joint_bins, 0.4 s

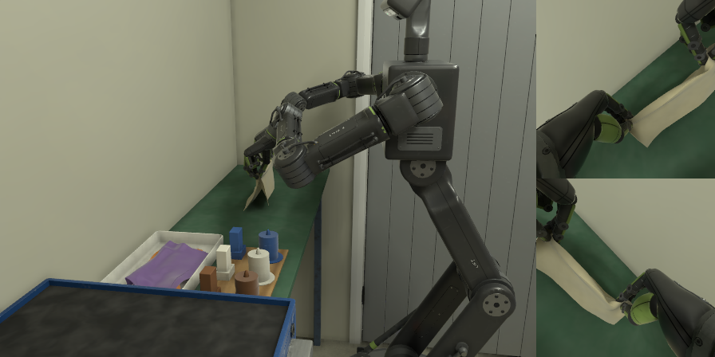R joints 78 67 -90 116 54 -55 48, 484 -261 116, -1 0 -100, 98 20 -1, 0, tips 12 42 122, 24 48 125, 6 57 123, -10 43 56, -22 42 51. L joints 59 6 -71 99 25 -97 69, 476 -69 114, 0 -1 -100, -100 9 0, 0, tips 18 -47 122, 26 -57 127, 5 -50 121, -10 -43 56, -22 -41 51. Torso joints 478. Base. Camera 177 1385 532, 17 -94 -28, -98 -17 -2

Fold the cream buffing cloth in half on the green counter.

133 132 134 139 130 113 140 0 128 128 128 128 128 128 128 128 128 128 128 128 128 128 128 134 131 135 133 138 127 116 0 128 128 128 128 128 128 128 128 128 128 128 128 128 128 128 128 128 128 128
